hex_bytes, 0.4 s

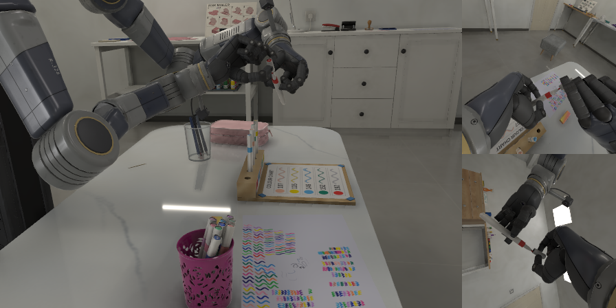R 89 90 817, 90 5 -42, 35 -67 66, 0, tips 18 35 106, 19 55 108, 6 45 63, -10 43 56, -22 41 51. L 96 153 862, -47 64 -61, -84 -13 52, 0, tips 18 -35 106, 19 -55 108, 7 -45 63, -10 -43 56, -22 -41 51. Base. Camera 404, -1 33 95, 100 3 0

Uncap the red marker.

7BF7FE802800800800FFF7F97B083A7EB84F8408008008008008008008008008007C4807808800800800FFF7F28568367ED7B983C800800800800800800800800800800800800
